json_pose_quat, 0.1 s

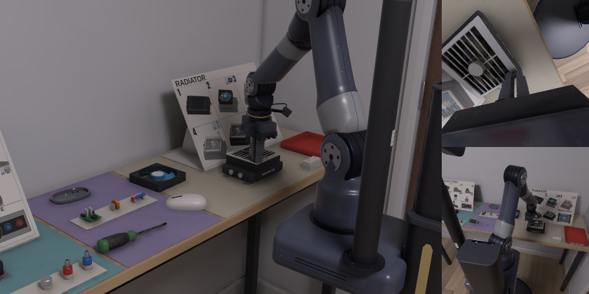R 412 -150 80, 0 -1 -100, -94 34 0, 8. Base. Camera -452 1210 692, 56 -76 -34, -80 -60 3
{"arm": {"position": [0.412, -0.150, 0.080], "rotation": [0.003, 0.573, -0.819, 0.001], "gripper": 0.008}, "base": [0.000, 0.000, 0.000]}

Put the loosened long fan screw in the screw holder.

{"arm": {"position": [0.413, -0.150, 0.079], "rotation": [-0.001, 0.746, -0.666, 0.000], "gripper": 0.000}}
